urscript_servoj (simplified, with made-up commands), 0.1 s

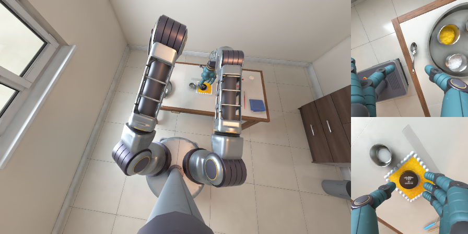R joints -8 74 -24 61 4 46 38, 854 -197 818, 0 0 -100, 77 -64 0, 90, tips 0 -60 232, 37 58 235, 0 58 235, -37 58 235. L joints -29 62 -42 117 24 13 142, 561 264 831, -1 20 -98, 94 -32 -8, 99, tips 0 66 232, 37 -164 207, 0 -62 235, -37 -164 207. Torso joints 194. Camera 34 7 1870, 35 5 -93, 14 -99 0
right: servoj([-0.1396, 1.2898, -0.4251, 1.0703, 0.0738, 0.8091, 0.6621])
right: rq_move(141)
right: set_thumb([0.000, -0.060, 0.232])
right: set_index([0.037, 0.058, 0.235])
right: set_middle([0.000, 0.058, 0.235])
right: set_ring([-0.037, 0.058, 0.235])
left: servoj([-0.5135, 1.0867, -0.7386, 2.0486, 0.4269, 0.2247, 2.4754])
left: rq_move(129)
left: set_thumb([0.000, 0.066, 0.232])
left: set_index([0.037, -0.164, 0.207])
left: set_middle([0.000, -0.062, 0.235])
left: set_ring([-0.037, -0.164, 0.207])
set_torso([0.194])

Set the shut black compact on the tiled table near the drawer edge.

right: servoj([-0.1396, 1.2940, -0.4248, 1.0678, 0.0742, 0.8083, 0.6637])
right: rq_move(144)
right: set_thumb([0.000, -0.058, 0.232])
right: set_index([0.037, 0.056, 0.235])
right: set_middle([0.000, 0.055, 0.235])
right: set_ring([-0.037, 0.055, 0.235])
left: servoj([-0.5137, 1.0870, -0.7389, 2.0482, 0.4268, 0.2258, 2.4755])
left: set_thumb([0.000, 0.065, 0.232])
left: set_index([0.037, -0.164, 0.206])
left: set_ring([-0.037, -0.164, 0.206])
